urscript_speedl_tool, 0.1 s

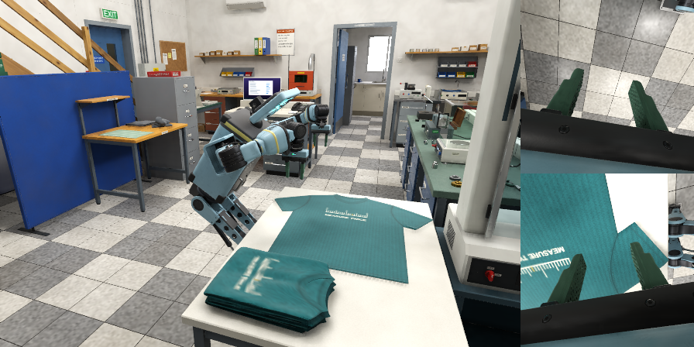R 152 493 1417, 0 100 0, -94 0 35, 56. L 367 492 1996, 1 100 -1, -94 1 35, 56. Base. Camera 696, 0 32 95, 100 1 0

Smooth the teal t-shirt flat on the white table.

speedl(in_tool([0.000, 0.000, 0.000, 0.00, 0.00, 0.00]), a=5) # right
rq_move(126) # right
speedl(in_tool([0.000, 0.000, 0.000, 0.00, 0.00, 0.00]), a=5) # left
rq_move(124) # left
set_base([0.018, -0.104, -0.01])
